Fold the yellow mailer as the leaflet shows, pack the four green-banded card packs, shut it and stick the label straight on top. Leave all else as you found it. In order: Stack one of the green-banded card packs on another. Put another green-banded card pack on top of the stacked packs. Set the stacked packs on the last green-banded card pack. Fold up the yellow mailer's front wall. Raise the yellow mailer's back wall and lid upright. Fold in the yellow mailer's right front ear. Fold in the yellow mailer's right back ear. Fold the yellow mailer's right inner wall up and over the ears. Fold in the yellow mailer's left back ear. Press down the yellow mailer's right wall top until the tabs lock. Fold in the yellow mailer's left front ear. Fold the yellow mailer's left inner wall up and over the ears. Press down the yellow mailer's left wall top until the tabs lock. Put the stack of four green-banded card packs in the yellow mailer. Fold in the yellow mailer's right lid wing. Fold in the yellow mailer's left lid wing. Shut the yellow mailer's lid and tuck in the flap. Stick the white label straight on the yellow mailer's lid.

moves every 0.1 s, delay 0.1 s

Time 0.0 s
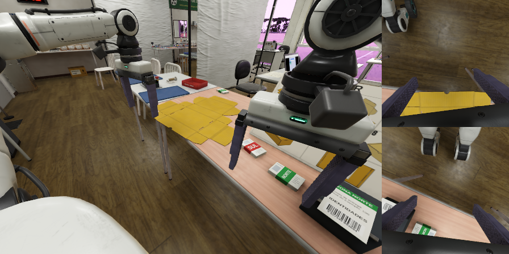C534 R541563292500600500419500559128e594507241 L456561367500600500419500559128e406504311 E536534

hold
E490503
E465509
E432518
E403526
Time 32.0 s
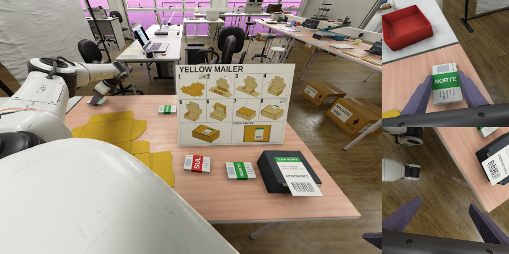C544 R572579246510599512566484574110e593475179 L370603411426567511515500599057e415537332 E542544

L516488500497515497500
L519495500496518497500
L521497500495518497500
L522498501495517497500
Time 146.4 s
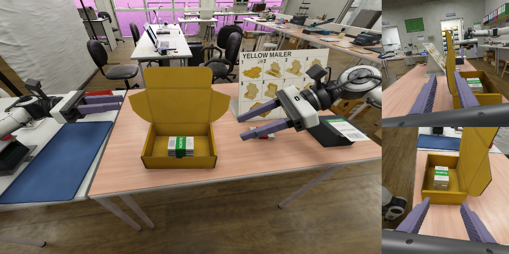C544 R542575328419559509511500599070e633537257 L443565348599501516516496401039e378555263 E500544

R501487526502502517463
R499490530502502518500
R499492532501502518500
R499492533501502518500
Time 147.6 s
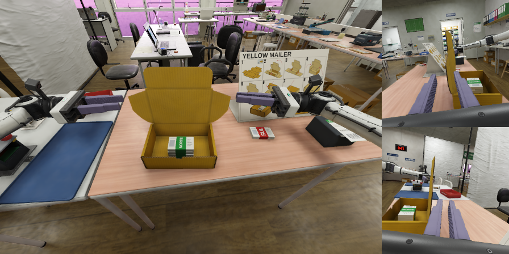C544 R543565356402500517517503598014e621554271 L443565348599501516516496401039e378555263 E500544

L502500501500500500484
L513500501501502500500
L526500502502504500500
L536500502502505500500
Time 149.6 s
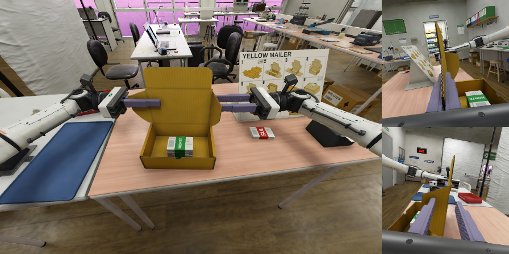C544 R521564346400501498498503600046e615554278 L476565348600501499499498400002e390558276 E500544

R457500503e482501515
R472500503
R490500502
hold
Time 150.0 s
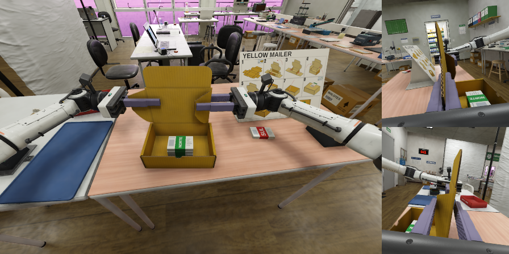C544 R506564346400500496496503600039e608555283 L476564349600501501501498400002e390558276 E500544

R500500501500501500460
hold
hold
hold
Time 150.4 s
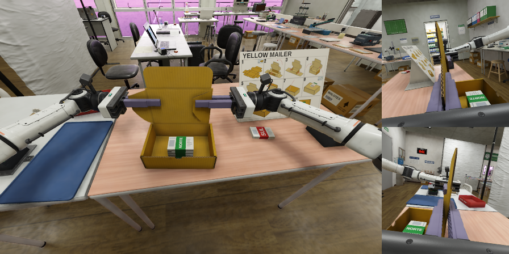C544 R505564347400500498498503600010e608555283 L477564348600501500500498400002e390558276 E500544

hold
R499500501
R499500505 L499500502500498500513
hold
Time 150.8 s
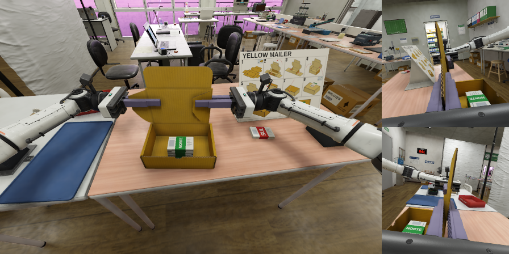C544 R505564348400500497497503600009e608555283 L476564349600501500500498400002e390558276 E500544

R500500503 L500500501
hold
hold
R501500501
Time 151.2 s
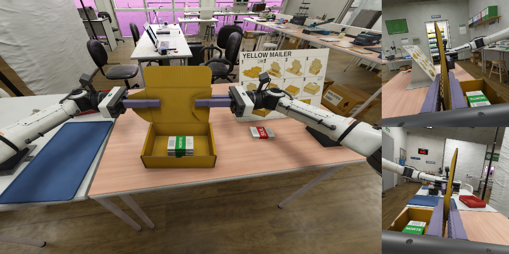C544 R505564349400500496496503600009e606555284 L476564349600501501501498400015e389558276 E500544

L497500500
L481500500
L464500500500499500500
L456500500500498500500
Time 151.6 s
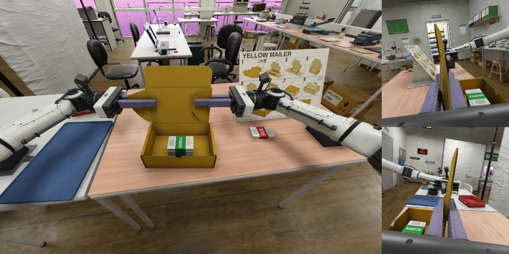C544 R505564349400500497497503600009e607555284 L471564349600501502502498400015e388558275 E500544

L456500500
L457500500500499500500e494493495
L460500502500497500500
L475500512500491500500
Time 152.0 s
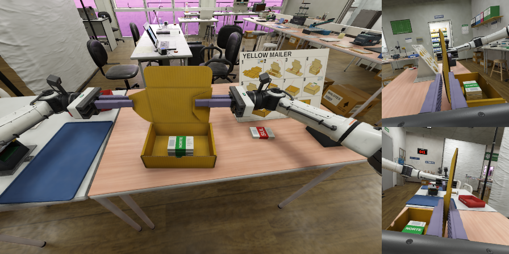C544 R505564349400500497497503600009e607555284 L451565349600501505505498400015e385556271 E500544

L494501522500487500500
L515500517
L526500504500500500515
L521500488500506500500
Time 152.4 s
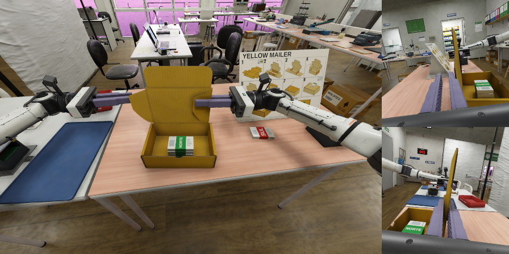C544 R505564349400500497497503600009e607555284 L451565355599501517517498401015e383556269 E500544

L512500477500508500531
L515500476500509500500
L524500481500509500500
L533500488500507500500
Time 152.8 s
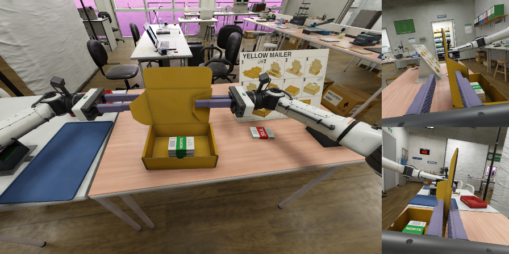C544 R505564348400500495495503600009e606555285 L459565347600500506506498400046e383557269 E500544

L539500494500503500494e507502509
L543500500e508501509
L543500503
L529500503
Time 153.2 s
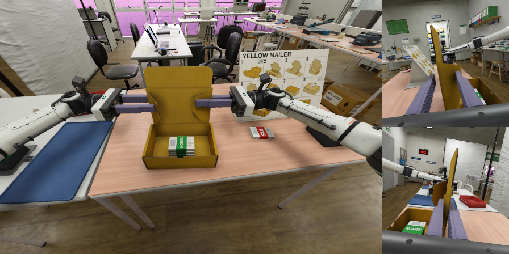C544 R506564349400500496496503600009e606555284 L475565346600500501501498400040e386558272 E500544

L511500502
L501500501
L500500500500500500460
hold
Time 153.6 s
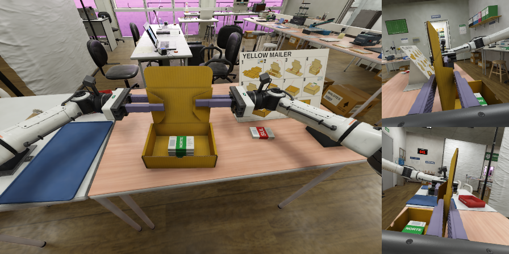C544 R506564349400500497497503600009e607555284 L480565346600501501501498400029e388559275 E500544

hold
hold
L501500499
L501500502
L501500506
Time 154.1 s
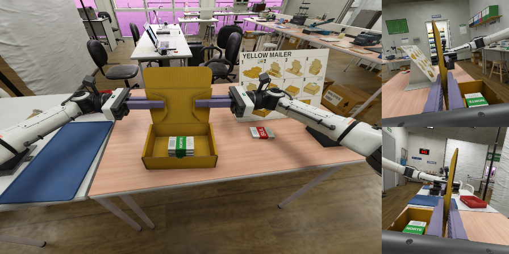C544 R505564348400500495495503600009e606555285 L480565347600501502502498400009e389558275 E500544

hold
L500500503
hold
hold
R499500500500500500540
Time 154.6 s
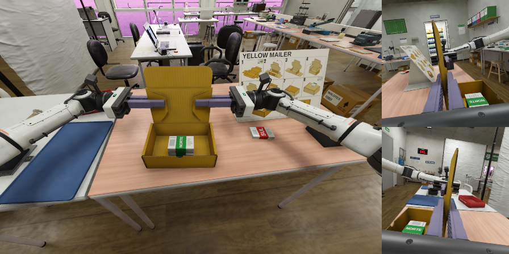C544 R506564349400500497497503600009e607555284 L480565348600501500500498400009e390559277 E500544

R499500500500500500540
R499500499500500500540
R499500499500500499540
R500500500499501499540
R501500501499501500531
hold
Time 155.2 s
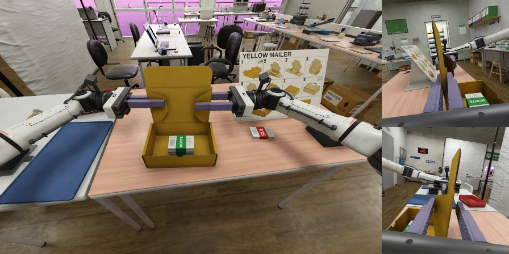C544 R505564348400501497497503600049e607555284 L480565349600500501501498400009e390559276 E500544

R500500501
hold
hold
R499500492500499500515
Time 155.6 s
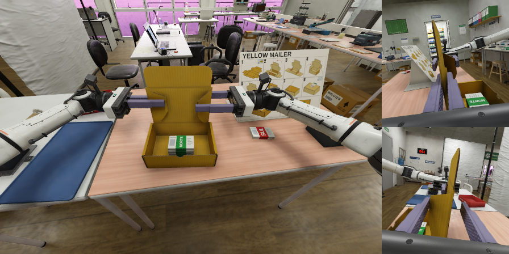C544 R505564349400501497497504600070e607555284 L480565349600500501501498400009e390559276 E500544

R497499477
R495491476
R492476488
R490466499
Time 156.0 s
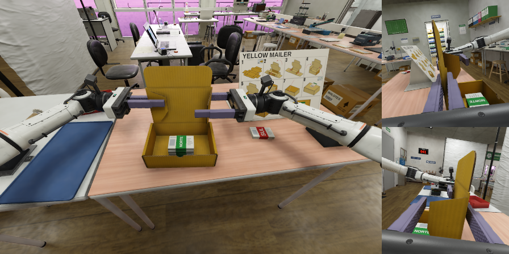C544 R504563342400501497497504600085e611555281 L480565349600500501501498400009e390559276 E500544

R490464501
R491464501 L500501500
R491464502e496479508 L500503500
R493472497e500484503 L500505500
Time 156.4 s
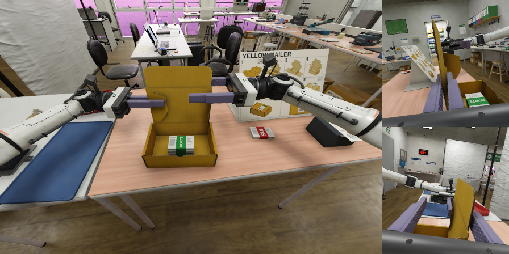C544 R500547341400501496496504600085e611549283 L480565348600500501501498400009e390559276 E500544

R497486488e506495496 L500507501
R500497483e510499492 L500508501
R501501483
R500503483501499500500
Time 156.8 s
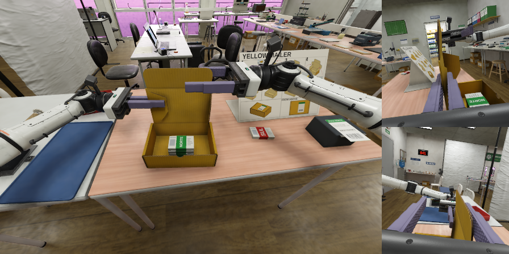C544 R498540338400501497497504600086e613544282 L480565348600500500500500400009e390559277 E500544

R500506483
R500509482 L499508505
R500512483
R500515484500498500500
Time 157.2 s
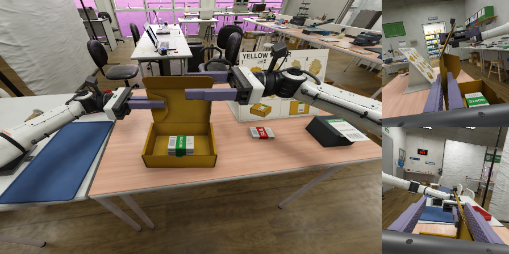C544 R498542332400501498498502600086e617545278 L480565348600499499499501400009e391559277 E500544

R499518486
R499521489500498500500 L499506505
R499521492 L499502505
R500517495 L499500504497497501519
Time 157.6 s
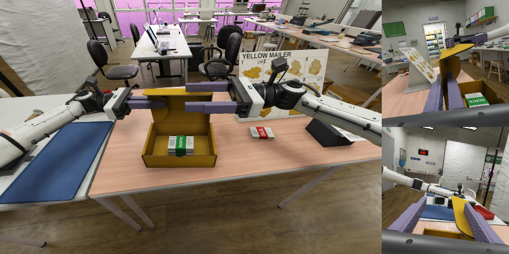C544 R498547327400500498498501600086e619549276 L480565348600499499499500400009e391559277 E500544

L499500504
hold
hold
hold
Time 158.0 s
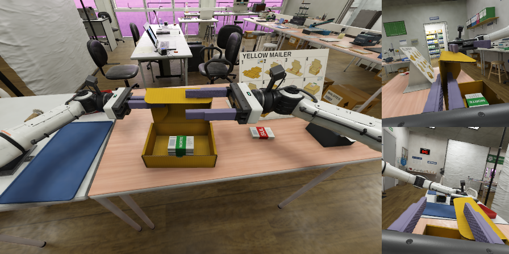C544 R498551326400501496496500600085e619550275 L480565348600499499499499400009e391559277 E500544

hold
L489500500
L471500498
L458500498
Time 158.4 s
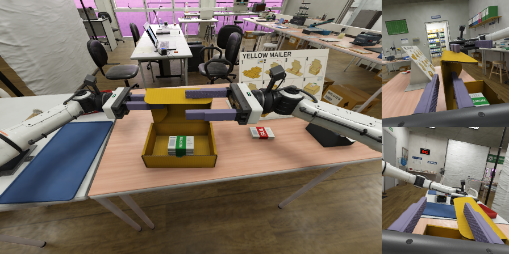C544 R498551325400501496496500600085e619550275 L478565348600500501501498400028e390559276 E500544

L454500497499499500500
L466502503496498501500
L486504515490497501500
L501506523486496501500
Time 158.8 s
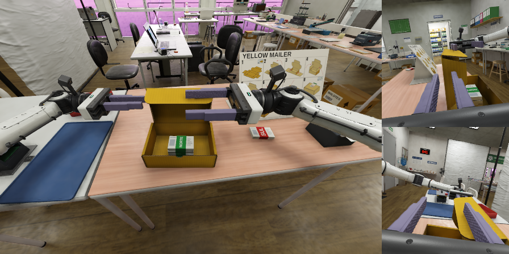C544 R498551326400501496496500600085e619550275 L461565348600501504504495400028e385557271 E500544

L504506525485495501500
L504506525485495502500e511493513
L504505525485495502500e512492514
L512504519489496501500e511496512
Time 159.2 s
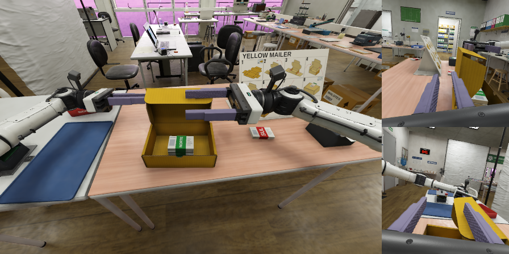C544 R498551325400501496496500600085e619550275 L462567358599504509510474404028e390555278 E500544

L527503509495500500500
L538501502499502499500
L541501500500503499500
L540501499500503499500
